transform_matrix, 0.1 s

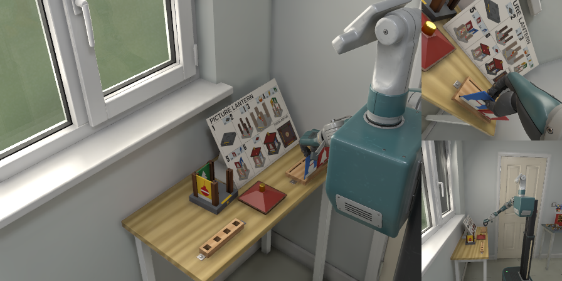R 436 -445 110, 6 -35 -93, 99 -7 9, 0, tips 15 38 124, 24 51 125, 6 52 125, -9 41 61, -21 40 54. Base. Camera -240 871 1192, 54 -62 -57, -77 -64 -5
matrix: 0.099 0.993 0.061 0.436 0.934 -0.071 -0.351 -0.445 -0.344 0.091 -0.934 0.110; gripper: 0.000; thumb: 0.015 0.038 0.124; index: 0.024 0.051 0.125; middle: 0.006 0.052 0.125; ring: -0.009 0.041 0.061; little: -0.021 0.040 0.054
base: 0.000 0.000 0.000

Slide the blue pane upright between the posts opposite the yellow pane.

matrix: 0.057 0.996 0.075 0.438 0.938 -0.028 -0.347 -0.435 -0.343 0.090 -0.935 0.138; thumb: 0.017 0.053 0.117; index: 0.022 0.043 0.122; middle: 0.006 0.045 0.121; ring: -0.010 0.041 0.058; little: -0.021 0.040 0.053
